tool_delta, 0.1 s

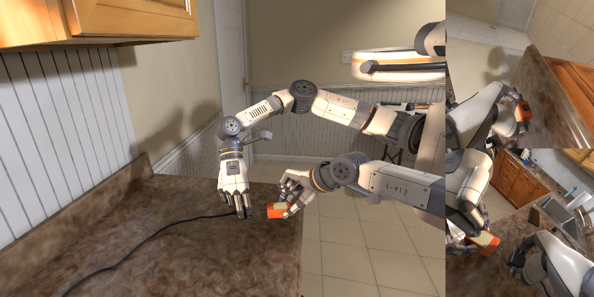R 25 402 549, 8 100 -1, -4 -1 -100, 24, tips 15 26 124, 25 64 125, 6 65 125, -10 43 56, -22 42 51. L 130 401 550, -61 79 4, -6 0 -100, 32, tips 15 -21 124, 24 -68 125, 6 -68 125, -10 -43 56, -22 -42 51. Camera 478, -3 37 93, 100 8 0

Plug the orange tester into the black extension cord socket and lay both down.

R500500500500500500485t503529489i497483494m499486494r500500500l500500500 L498499501499500499485t503470491i498517495m499514494r500500500l501501500
